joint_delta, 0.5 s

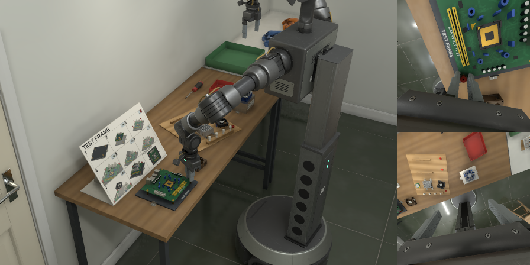R joints 154 11 -121 121 -42 45 -158, 376 -90 489, 0 0 -100, 0 -100 0, 110. L joints 62 90 -109 106 -45 -11 -8, 250 591 47, 0 0 -100, 94 -33 0, 18. Torso joints 856. Base. Camera -740 1876 1400, 49 -67 -56, -80 -59 1

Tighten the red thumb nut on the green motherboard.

R501502500502500499500500 L488506503536505475518500 B500500500
